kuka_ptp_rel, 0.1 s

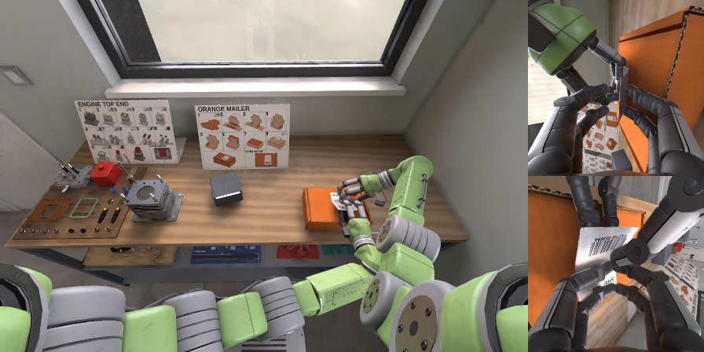R joints 33 22 41 25 100 -144 -57, 533 -303 952, 2 74 -67, 2 67 74, 0, tips 19 -9 144, 18 3 142, -18 5 142, -18 -7 143. L joints -73 29 19 30 -53 -81 119, 477 -309 965, 96 -3 -29, -29 1 -96, 21, tips 18 19 147, 18 -18 146, -18 -18 147, -18 18 146. Torso joints 785. Base. Head 0 52. Camera 107 -4 1625, 62 0 -79, 0 -100 0

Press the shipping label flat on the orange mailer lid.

R: PTP_REL {A1 -0.07, A2 0.60, A3 -1.54, A4 0.35, A5 -0.85, A6 0.96, A7 -1.09}
R: GRIP(13.8)
L: PTP_REL {A1 0.02, A2 0.09, A3 -0.07, A4 -0.07, A5 -0.02, A6 0.04, A7 0.02}
L: GRIP(22.0)
